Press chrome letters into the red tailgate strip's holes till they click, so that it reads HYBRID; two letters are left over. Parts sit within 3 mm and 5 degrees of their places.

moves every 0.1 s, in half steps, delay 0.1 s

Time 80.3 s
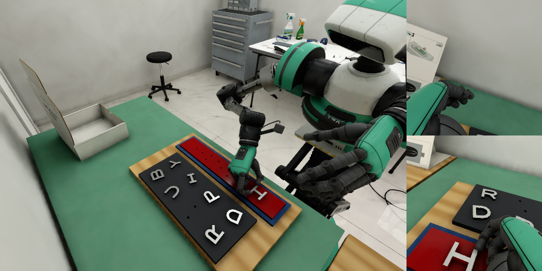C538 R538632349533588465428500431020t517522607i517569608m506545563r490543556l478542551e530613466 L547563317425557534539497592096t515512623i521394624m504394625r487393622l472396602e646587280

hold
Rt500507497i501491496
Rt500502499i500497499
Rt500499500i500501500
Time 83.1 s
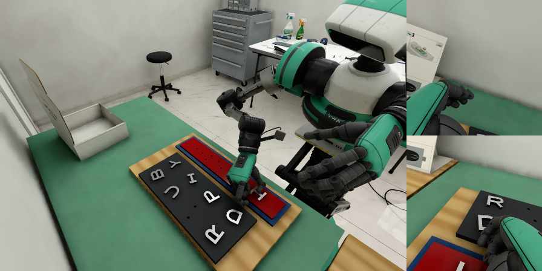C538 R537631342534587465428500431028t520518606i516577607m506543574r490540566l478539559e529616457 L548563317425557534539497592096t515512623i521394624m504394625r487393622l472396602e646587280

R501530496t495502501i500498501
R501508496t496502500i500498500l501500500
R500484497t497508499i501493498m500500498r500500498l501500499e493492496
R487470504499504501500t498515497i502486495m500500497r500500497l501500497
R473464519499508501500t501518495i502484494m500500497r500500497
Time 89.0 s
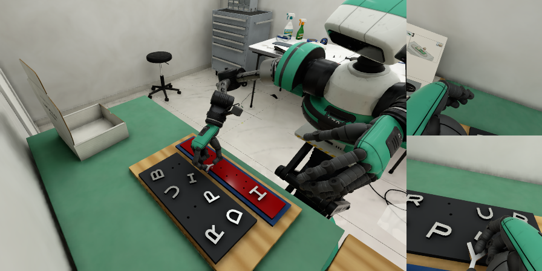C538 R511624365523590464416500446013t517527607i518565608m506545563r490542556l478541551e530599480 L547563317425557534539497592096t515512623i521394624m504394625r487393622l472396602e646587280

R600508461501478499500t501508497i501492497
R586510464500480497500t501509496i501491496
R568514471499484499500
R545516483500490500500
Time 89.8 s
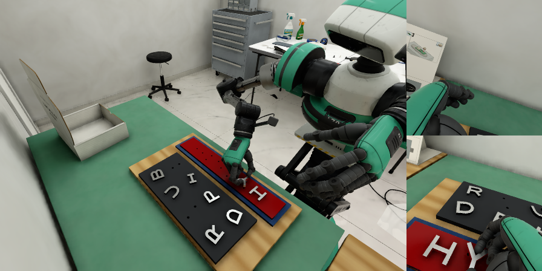C538 R533629357530590468426501433013t517528607i517565608m506545563r490543556l478541551e530608472 L547563317425557534539497592096t515512623i521394624m504394625r487393622l472396602e646587280

hold
R500498500501500499500
R500500500508500497500
R500500500514500494500
R500502500518500493500
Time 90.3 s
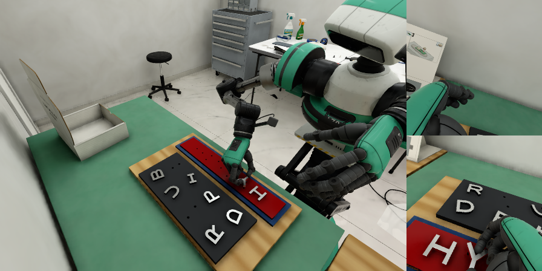C538 R533629357532591473426506433013t517528607i517565608m506545563r490543556l478541551e528608469 L547563317425557534539497592096t515512623i521394624m504394625r487393622l472396602e646587280

R500502500518500493500
R500506500513502496500
R500508500
R500510503
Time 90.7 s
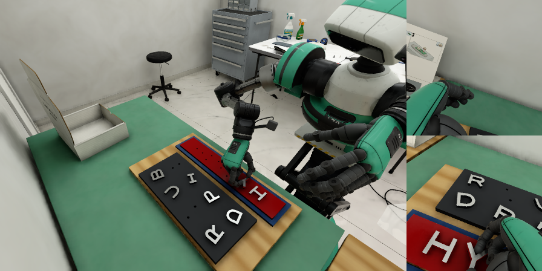C538 R533630357535592481426514435013t517528607i517565608m506545563r490543556l478541551e527609465 L547563316425557534539497592096t515512623i521394624m504394625r487393622l472396602e646587280

R501510501
R500508500
hold
hold
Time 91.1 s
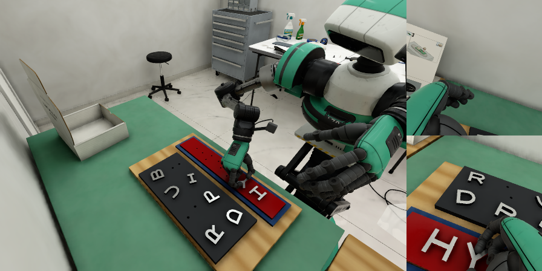C538 R533632357534592481426514435013t517527607i518565607m506545563r490543556l478541551e527609465 L547563317425557534539497592096t515512623i521394624m504394625r487393622l472396602e646587280

Rt501507497i501493498
Rt500502499i500498499
Rt500499500i500501500
Rt500498500
Rt500497500i500502500
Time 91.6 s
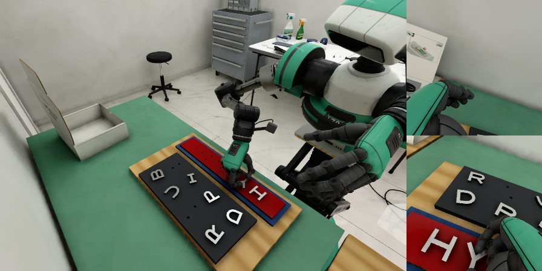C538 R533632357534592481426514435014t517526607i517566607m506545563r490543556l478541551e527609465 L547563317425557534539497592096t515512623i521394624m504394625r487393622l472396602e646587280

Rt500497500i500503500
Rt499495500i499506500m500499502r500499501l500499501
Rt498491500i499510500m500499505r500497503l501497503
Rm500500506r500498506l501498505
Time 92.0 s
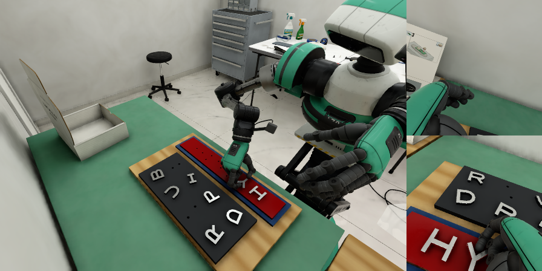C538 R533632358534592481426514435023t516520607i517573608m506544565r490541557l478540552e527609465 L547563317425557534539497592096t515512623i521394624m504394625r487393622l472396602e646587280

Ri499505500m500500506r500499504
Rt500499500m500500505r500500503l500500502
Rm500499505r500500502l500501503
R501498501i500501500r500500502
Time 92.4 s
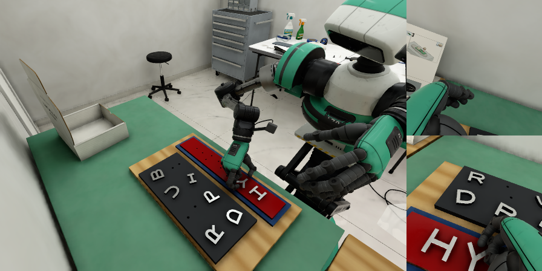C538 R533632357534592481426514435030t516516607i516577607m506544573r490540562l479539556e527609465 L547563317425557534539497592096t515512623i521394624m504394625r487393622l472396602e646587280

R501488501r500500502l500500503
R497478497r500500502
R483480483494500506500r500500502
R470490468490500513500r500500502
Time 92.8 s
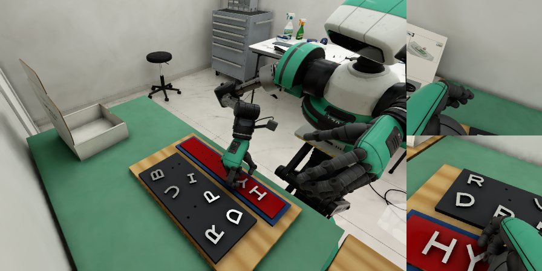C538 R532629356533592480425512435030t516516607i516578607m506543574r490540565l478539559e527609464 L547563317425557534539497592096t515512623i521394624m504394625r487393622l472396602e646587280

R473500470487500516500
R483506483489500514500
R496514496492500509500
R500518500
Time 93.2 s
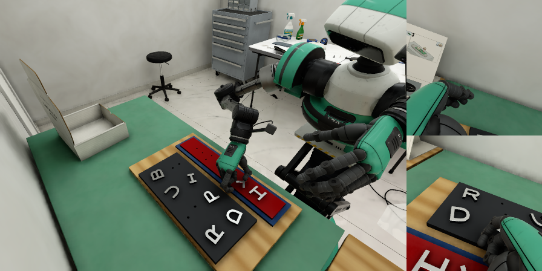C538 R528630352525593473425501434030t516516607i516578607m506543574r490540566l478539559e527610463 L547563316425557534539497592096t515512623i521394624m504394625r487393622l472396602e646587280

R501520501
R500526500
R499532499
R499538499
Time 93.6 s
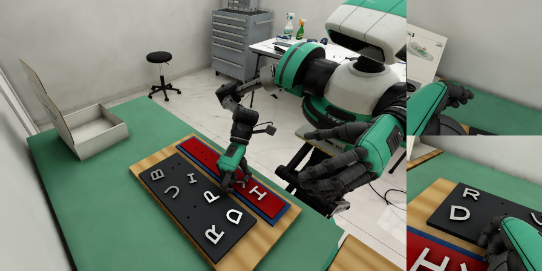C538 R528631352525593471425500434029t518517606i516578607m506543574r490540566l478539559e528611465 L548563317425557534539497592096t515512623i521394624m504394625r487393622l472396602e646587280

R500538497
Rt496499501
Rt495498501
hold
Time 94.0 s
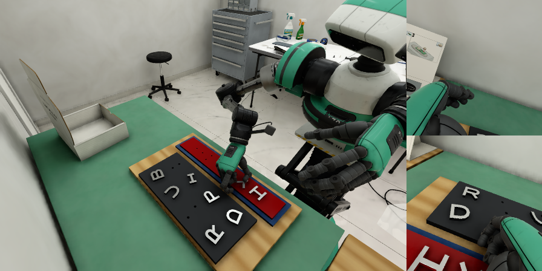C538 R528631352525593472425500433028t519518606i516578607m506543574r490540566l478539559e528611465 L548563317425557534539497592096t515512623i521394624m504394625r487393622l472396602e646587280

R499532496t494497501
R499510496e499498499
R497486497t494497501e493492496
R486472500t494497501e493486499
R472464509496504501500t498499500
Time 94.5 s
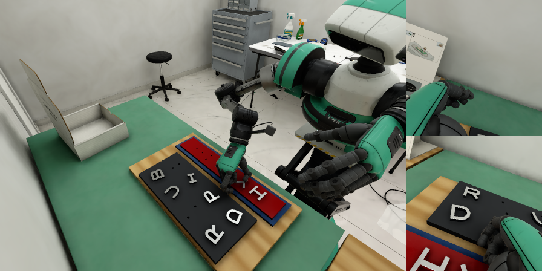C538 R527630351526593473425501434031t513515607i516578607m506543574r490540566l478539559e527609464 L547563316425558534539497592096t515512623i521394624m504394625r487393622l472396602e646587280

R446470520497508500500t502501500
R422478527497510500500t504502499
R405482530496510499500
R400488530496510499500
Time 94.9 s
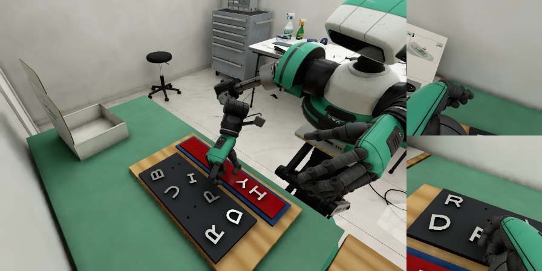C538 R514624356524592470422500438030t515516607i516578607m506543574r490540566l478539559e526604469 L548563317425557534539497592096t515512623i521394624m504394625r487393622l472396602e646587280

R400492530496510499500
R400494530496512499500
R400496533496512499500
R400500533496512499500
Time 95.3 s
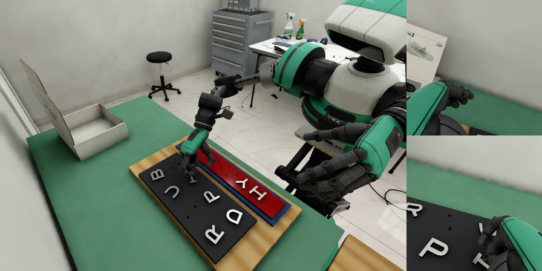C538 R493623361523591465417500444029t516517607i516578607m506543574r490540566l478539559e526601472 L547563317425557534539497592096t515512623i521394624m504394625r487393622l472396602e646587280

R400502530496512499500
R404506529497512497500
R415508526497510497500
R432508523497508500500
